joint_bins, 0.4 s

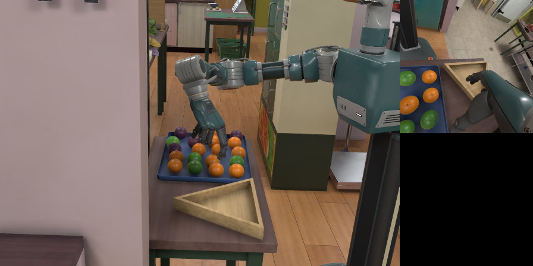R joints 76 32 -65 86 99 -96 -61, 530 -65 905, 8 -19 -98, -41 89 -21, 96, tips 15 -12 123, 24 105 124, 6 106 125, -10 40 66, -21 39 60. Torso joints 597. Camera 973 1044 1419, -33 -87 -37, -94 34 3

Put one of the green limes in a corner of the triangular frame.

127 130 128 128 128 128 126 233 128 135 129 128 118 129 129 121 128 128 128 128 128 128 128 128
